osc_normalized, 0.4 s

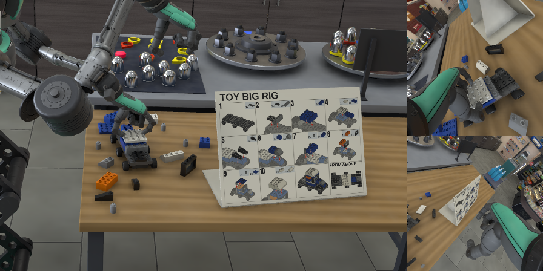R 500 -131 416, 0 0 -100, 96 29 0, 36, tips 15 12 112, 15 82 114, 6 43 74, -10 40 66, -21 39 59. L 425 138 64, 1 -1 -100, -98 -18 -1, 33, tips 16 -14 111, 16 -79 110, 6 -45 62, -10 -43 56, -22 -42 51. Base. Camera 344 -1588 969, 14 88 -46, 99 -12 8

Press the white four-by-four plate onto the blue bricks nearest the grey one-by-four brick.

[0.000, 0.000, 0.000, 0.000, 0.000, 0.000, 0.23, 0.000, 0.000, 0.000, 0.000, 0.000, 0.000, 0.000, 0.000, 0.000, 0.000, 0.000, 0.000, 0.000, 0.000, 0.000, 0.000, 0.001, -0.014, -0.009, -0.011, 0.000, 0.63, 0.000, 0.000, 0.000, 0.000, 0.000, 0.000, 0.000, 0.000, 0.000, 0.000, 0.000, 0.000, 0.000, 0.000, 0.000, 0.000, 0.000, 0.000]
